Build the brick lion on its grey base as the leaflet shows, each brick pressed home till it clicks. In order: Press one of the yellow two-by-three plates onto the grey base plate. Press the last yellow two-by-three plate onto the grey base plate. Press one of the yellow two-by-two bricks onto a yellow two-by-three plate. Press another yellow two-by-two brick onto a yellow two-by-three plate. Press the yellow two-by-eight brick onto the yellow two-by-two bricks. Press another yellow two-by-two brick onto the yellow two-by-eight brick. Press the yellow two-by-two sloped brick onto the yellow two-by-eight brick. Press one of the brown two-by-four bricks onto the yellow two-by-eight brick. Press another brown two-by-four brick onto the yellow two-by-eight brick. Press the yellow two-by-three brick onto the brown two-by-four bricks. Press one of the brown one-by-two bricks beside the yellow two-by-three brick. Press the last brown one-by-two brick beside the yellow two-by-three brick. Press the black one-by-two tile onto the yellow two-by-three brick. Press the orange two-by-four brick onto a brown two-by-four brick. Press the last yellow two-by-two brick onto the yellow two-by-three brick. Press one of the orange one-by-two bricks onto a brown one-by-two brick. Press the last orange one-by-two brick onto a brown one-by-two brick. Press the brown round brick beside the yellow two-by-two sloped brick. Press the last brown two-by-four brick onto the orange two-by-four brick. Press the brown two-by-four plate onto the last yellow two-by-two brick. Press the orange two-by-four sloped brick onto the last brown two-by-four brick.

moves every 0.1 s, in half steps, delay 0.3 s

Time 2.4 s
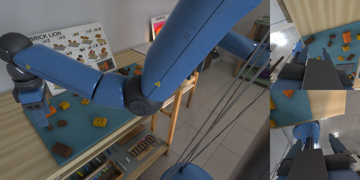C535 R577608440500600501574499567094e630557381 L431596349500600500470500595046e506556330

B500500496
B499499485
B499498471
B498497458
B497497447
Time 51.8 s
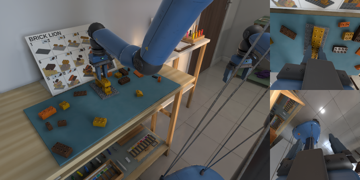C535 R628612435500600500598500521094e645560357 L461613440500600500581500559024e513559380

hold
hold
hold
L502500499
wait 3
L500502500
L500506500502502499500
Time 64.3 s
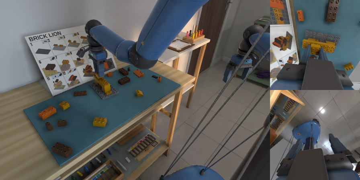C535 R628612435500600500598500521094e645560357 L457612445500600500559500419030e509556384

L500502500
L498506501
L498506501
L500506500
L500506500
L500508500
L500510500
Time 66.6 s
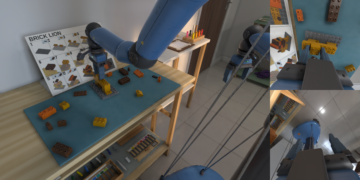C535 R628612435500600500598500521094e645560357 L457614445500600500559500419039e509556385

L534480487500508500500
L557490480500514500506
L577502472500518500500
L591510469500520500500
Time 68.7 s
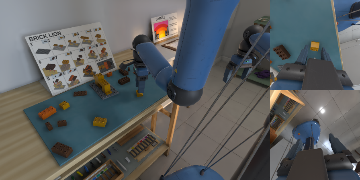C535 R628612435500600500598500521094e645560357 L509621427500600500521500402045e538568352

L500524500
L500520500
L500512500
L500504500
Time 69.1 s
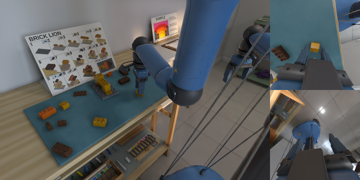C535 R628612435500600500598500521094e645560357 L509624427500600500521500402045e537568353

hold
L500500500500502500460
L500500500500502500460
L500500500500500500460
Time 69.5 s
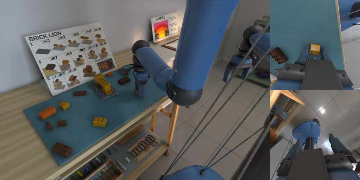C535 R628612435500600500598500521094e645560357 L509627427500600500521500402045e537568353

L500500500500500500460
hold
hold
hold
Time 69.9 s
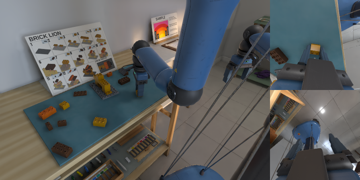C535 R628612435500600500598500521094e645560357 L509627427500600500520500402031e537568353

L499494498
L500486500500498500500
L494480502500494500500
L487476506500488500500
L480474510500478500500
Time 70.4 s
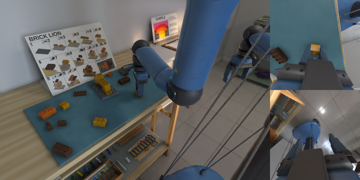C535 R628612435500600500598500521094e645560357 L508626427500600500520500402030e538568353

L471472514500470500500
L467468515500466500500
L465466516500464500500
L463468516500464500500
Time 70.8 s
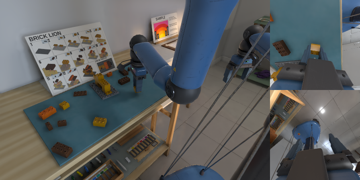C535 R628612435500600500598500521094e645560357 L505621429500600500533500406030e537568355

L463468515500464500500
L465468516500464500500
L465468516498464501500
L463472516498464501500
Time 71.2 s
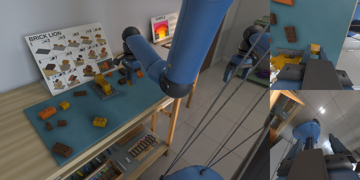C535 R628612435500600500598500521094e645560357 L497614432500600500557500418030e533567361

L463474516500464500500
L464476514500464500500
L465478516500464500500
L465482516500464500500
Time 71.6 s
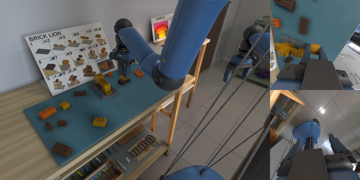C535 R628612435500600500598500521094e645560357 L489607436500600500578500438030e528566368

L463486516501464502500
L463490516501464502500
L465492516500464500500
L464496514500462500500
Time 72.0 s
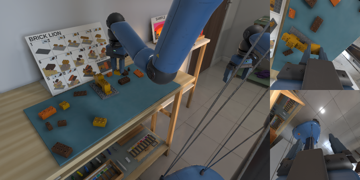C535 R628612435500600500598500521094e645560357 L481603439500600500592500462030e523563374

L463500515500462500500
L463504516500464500500
L465504516500464500500
L465506516500464500500
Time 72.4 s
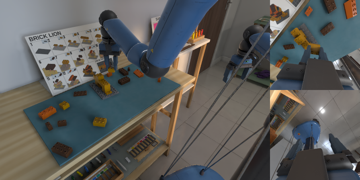C535 R628612435500600500598500521094e645560357 L473601443500600500600500490030e518561379

L465510516501464502500
L465510516501464502500
L463510516502464499500
L464512514502464499500
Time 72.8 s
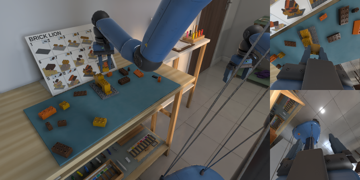C535 R628612435500600500598500521094e645560357 L464603446500600500598500518030e513558384

L466512513500466500500
L470510512501472502500
L476510511501476502500
L485508506500484500500
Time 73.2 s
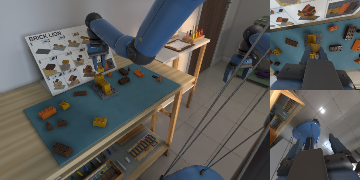C535 R628612435500600500598500521094e645560357 L457606450501600500589499545030e508554388

L493506504500492500500
hold
L500502500
hold
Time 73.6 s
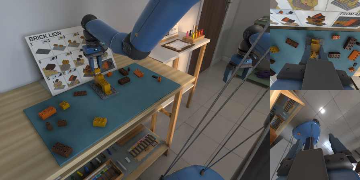C535 R628612435500600500598500521094e645560357 L452608452500600500582500558030e504551391

hold
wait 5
L500502500
L502508499
L502512499
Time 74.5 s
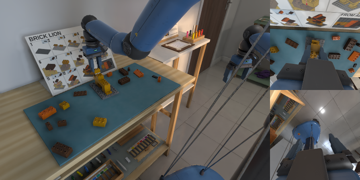C535 R628612435500600500598500521094e645560357 L452608452500600500581500559030e504550391

L502514499
L502512499
L501510498
L501508498
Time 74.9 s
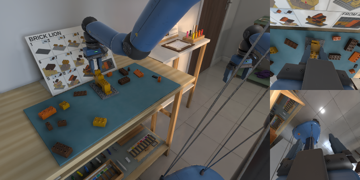C535 R628612435500600500598500521094e645560357 L452611452500600500581500559030e504550391

L499506498
L500504500
L500506500
L502510499
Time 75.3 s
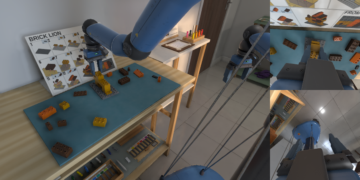C535 R628612435500600500598500521094e645560357 L452613452500600500581500559030e504551391

L501516498499500498500
L503524497498500499500
L503526495
L503528495
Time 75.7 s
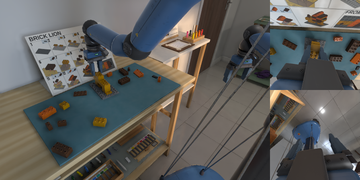C535 R628612435500600500598500521094e645560357 L452614451500600500581500559030e504551391

hold
L503528495497500497500
hold
hold
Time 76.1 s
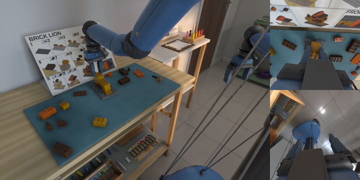C535 R629612435500600500598500521094e645560357 L452614451500600500581500559030e503550391

L501514498498500499500
L502502499500500500510
L500500500
hold
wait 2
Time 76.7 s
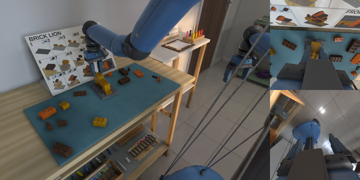C535 R628612435500600500598500521094e645560357 L452614451500600500581500559030e504551391

L500498500
L500498500
L500488500
L502478499
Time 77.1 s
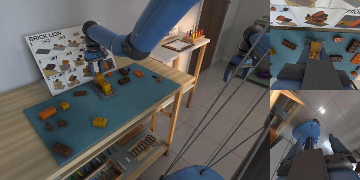C535 R628612435500600500598500521094e645560357 L452614451500600500581500559040e504551391

L506472500
L513472501
L530476504500498500500
L550484507500494500537
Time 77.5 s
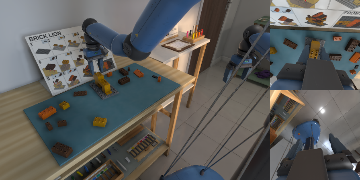C535 R628612435500600500598500521094e645560357 L452611451500600500581500559040e504551390

L567496509500492500500
L579504509500492500500
L586516510499492498500
L584528510499492498500
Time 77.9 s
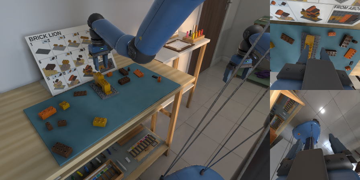C535 R628612435500600500598500521094e645560357 L461606453500600501579500561042e508553389

L575536508500494500500
L562540508500494500500
L545542506
L528538505499498498500
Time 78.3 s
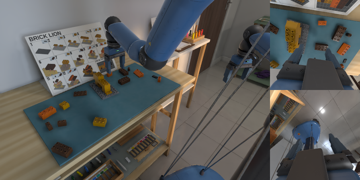C535 R628612435500600500598500521094e645560357 L479611455500600500575500566077e517558386

L513526503
L504514501
L500508500
hold
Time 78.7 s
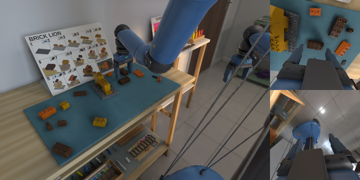C535 R628612435500600500598500521094e645560357 L488620456500600500574500568077e522560384

hold
hold
L499506498
L499512498
L500520500500498500500
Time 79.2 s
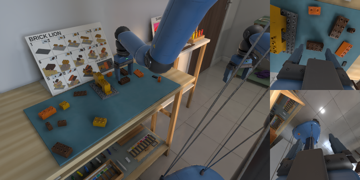C535 R628612435500600500598500521094e645560357 L488621456500600500574500568077e522560384

L500526500501498502472
L500520500
L500512500
hold
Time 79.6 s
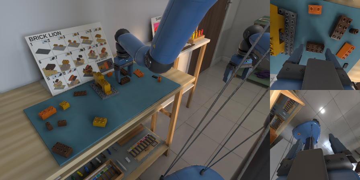C535 R628612435500600500598500521094e645560357 L488625456500600500573500568077e522560384

hold
L500500500500500500490
L500500500500500500490
L500498500500500500490
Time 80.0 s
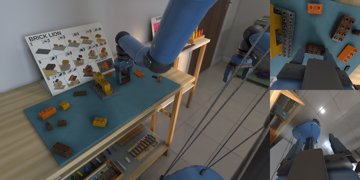C535 R628612435500600500598500521094e645560357 L488627456500600500573500568062e522560384

L500486500
L500470500
L499456498
L497450497
L487446491499502498500
L474446482499504498500
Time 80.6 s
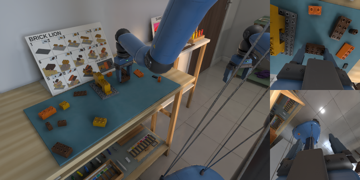C535 R628612435500600500598500521094e645560357 L488622456500600500573500568062e522560384

L456452469500506500500
L438458457500508500500
L428468451500510500500
L427480452498510501500
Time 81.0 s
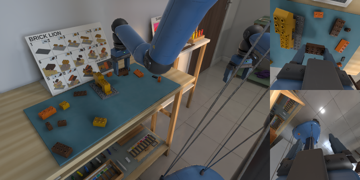C535 R628612435500600500598500521094e645560357 L484610453500600501574500567062e521560383

L436496457498508501500
L451506466500508500500
L469512477
L482514488
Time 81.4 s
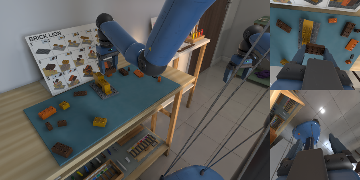C535 R628612435500600500598500521094e645560357 L468605443500600500579500561062e516560380

L492512494
L498508499
L500506500
hold
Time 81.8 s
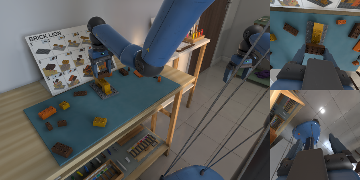C535 R628612435500600500598500521094e645560357 L462607438501600500581499559062e514560379

hold
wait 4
L500502500
L502506499
L502510499
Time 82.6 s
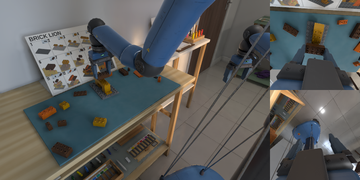C535 R628612435500600500598500521094e645560357 L462608438500600500581499559062e514560378

L500512500
L498512501
L499512502
L499508502
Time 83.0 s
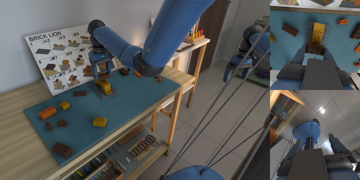C535 R628612435500600500598500521094e645560357 L462610438500600500581499559062e514560378

L500504500
L500504500
L500506500
L499512498
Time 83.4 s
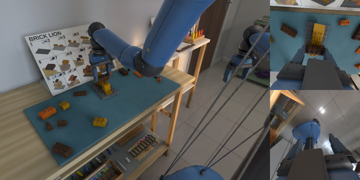C535 R628612435500600500598500521094e645560357 L462612439500600500581499559062e514560378

L501516498498500501500
L503522495
L503526495498500499500
L503528495
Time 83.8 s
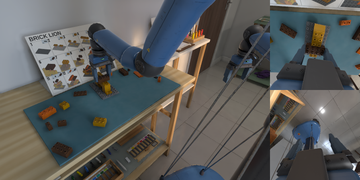C535 R628612435500600500598500521094e645560357 L462614439500600500581499559062e514560378

hold
hold
L501514498
L500502500499500498510
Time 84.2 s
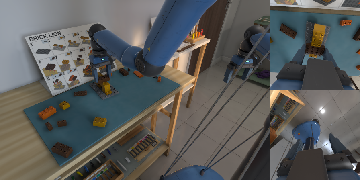C535 R629612435500600500598500521094e645560357 L462614439500600500581500559062e514559379

L500500500
hold
hold
L502494499
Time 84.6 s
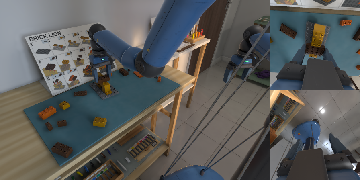C535 R628612435500600500598500521094e645560357 L462614439500600500581500559062e514560378

L501480498
L499466496500502500500
L496462485500506500500
L491466467500510500505
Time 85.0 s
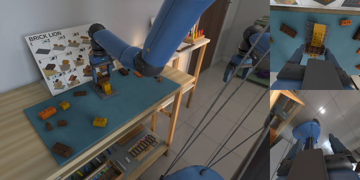C535 R628612435500600500598500521094e645560357 L462613439500600500581500559072e514560378

L485476440500518500500
L481484416500526500500
L477492403500530500500
L476500399500532500500
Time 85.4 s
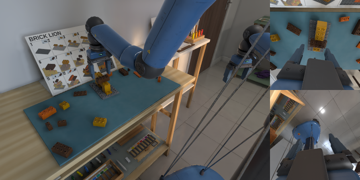C535 R628612436500600500598500521094e645560357 L460606433500600500584500554072e514560377

L476508397500532500500
L476512399498532501500
L476516399498532501500
L474520397498532501500
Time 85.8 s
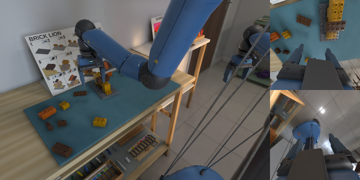C535 R628612435500600500598500521094e645560357 L455604411500600501594499533077e517564366

L474524397500532500500
L476524397500532500500
L476526397499532502500
L476526397499532502500
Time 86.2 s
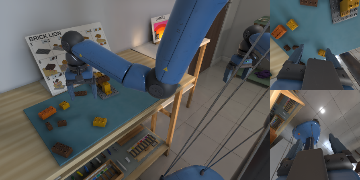C535 R628612435500600500598500521094e645560357 L450608389500600500600500509077e521566358

L476526399498532501500
L475526401498532501500
L475524409498528501500
L481520422498524501500
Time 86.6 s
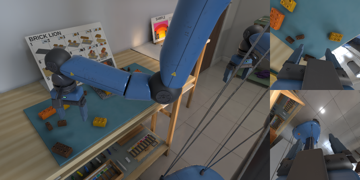C535 R628612435500600500598500521094e645560357 L445614366500600501599500484077e523566353

L486518444498518501500
L491514467500512500500
L494508485
L498504494
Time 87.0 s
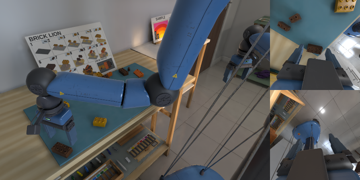C535 R628612435500600500598500521094e645560357 L440619347500600500593500464077e520566350

hold
hold
hold
L500506500
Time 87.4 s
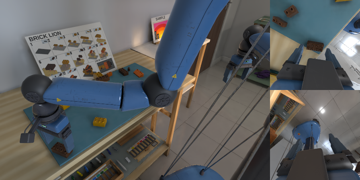C535 R628612435500600500598500521094e645560357 L439621344500600500592500461077e519566349

L499514498
L501522498
L502526499500500500472
L500522500
L500512500
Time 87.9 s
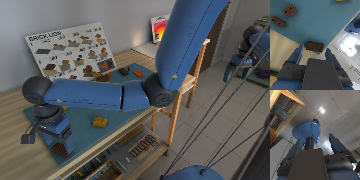C535 R628612435500600500598500521094e645560357 L439622343500600500592500461077e519566349

L500504500
hold
L500500500500500500490
L500500500500500500490
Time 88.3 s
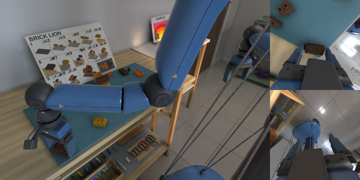C535 R628612435500600500598500521094e645560357 L439627343501600500592500461077e519566349

L500500500500500500490
L500494500
L501486504500498500500
L505480517500494500500
L511478532500488500500
L518476557500482500500
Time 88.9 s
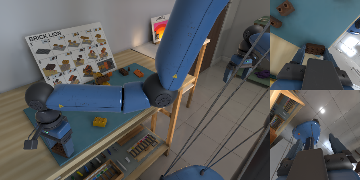C535 R628612435500600500598500521094e645560357 L439627343500600500592500461062e519566349

L526476580500474500500
L529476591500470500500
L531476595500468500500
L531476597500468500500
